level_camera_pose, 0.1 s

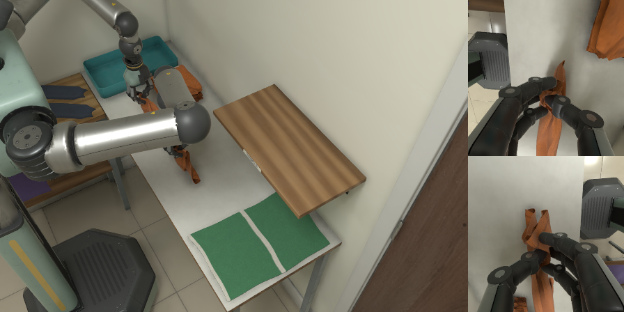R -180 1183 971, 1 100 0, -85 1 -53, 0, tips 0 -8 144, 23 0 144, 0 10 148, -23 -2 145. L -332 1187 1224, 1 100 -1, 86 0 52, 3, tips 0 7 144, 23 4 144, 0 -13 147, -23 -2 145. Base. Camera 2130, 1 78 62, 100 -1 0
R455796493501600500415501447000t500500500i500500500m500500500r500500500 L417797556501600499586500552003t500500500i500500500m500500500r500500500 B500500500

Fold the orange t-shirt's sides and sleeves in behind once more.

R454789492500600500415500447000t500509495i500499500m500491496r500498499 L415790555501600499585500553000t500491496i500501500m500507498r500503499
